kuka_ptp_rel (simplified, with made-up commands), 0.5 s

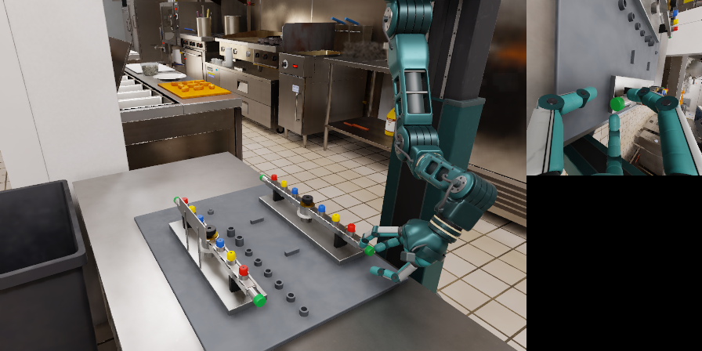R joints -63 26 70 -30 -89 154, 384 277 72, 34 -73 -59, -36 -68 64, 50, tips 0 -38 152, 27 15 153, -27 15 153. Torso joints 637. Base. Camera 937 762 571, -44 -80 -41, -88 48 0

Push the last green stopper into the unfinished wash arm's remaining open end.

PTP_REL {A1 -1.65, A2 4.92, A3 -1.53, A4 -0.23, A5 -3.74, A6 -0.26}
GRIP(45.0)
SET_thumb({thumb_x 0.0, thumb_y 7.2, thumb_z 0.0})
SET_index({index_x -1.0, index_y 0.3, index_z 0.1})
SET_middle({middle_x 1.5, middle_y -0.3, middle_z -0.2})
